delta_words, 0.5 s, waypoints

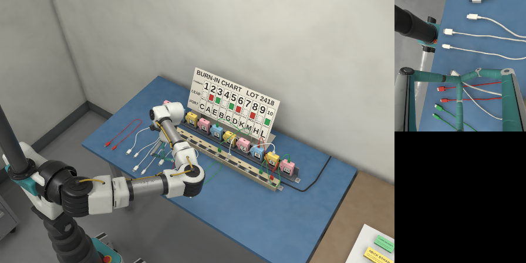R -223 1479 1104, -25 95 -20, 72 32 61, 0, tips 0 -4 165, 6 3 167, -8 3 167. Base. Camera 2300, -3 75 66, 100 4 0

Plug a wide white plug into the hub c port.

R right 45 up 54 away 106 tipaway 29 ccw 5 tipright 21t500504497i489495494m509496495 B500500500
